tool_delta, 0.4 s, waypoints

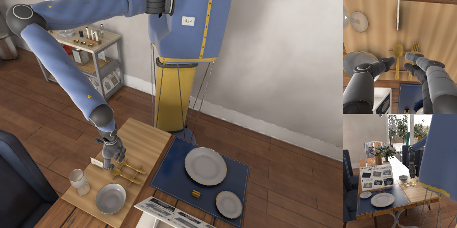R -202 880 507, 0 100 0, 39 0 92, 23, tips 0 -24 177, 15 22 178, -15 22 178. Camera 1758, 7 70 71, 100 -10 0

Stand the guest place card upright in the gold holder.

R620479502500500500499t500500500i500500500m500500500
